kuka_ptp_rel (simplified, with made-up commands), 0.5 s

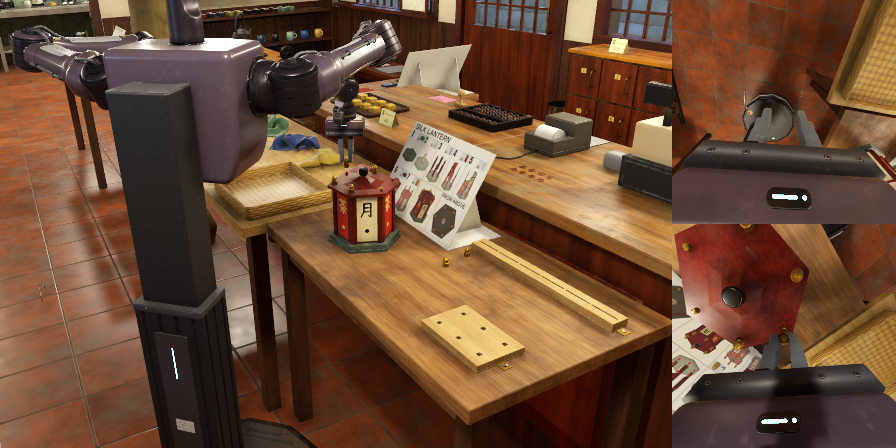R joints 102 23 -119 72 -70 18 -50, 582 -169 234, 0 0 -100, -16 99 0, 14. L joints 123 72 -124 114 -84 8 1, 413 350 295, 0 -1 -100, 78 -63 0, 36. Torso joints 833. Base. Camera -1116 -697 826, 86 29 -41, 30 -95 -4

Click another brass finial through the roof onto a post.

R: PTP_REL {A1 -1.89, A2 -0.38, A3 -0.37, A4 -0.86, A5 1.46, A6 -0.98, A7 -0.03}
R: GRIP(6.1)
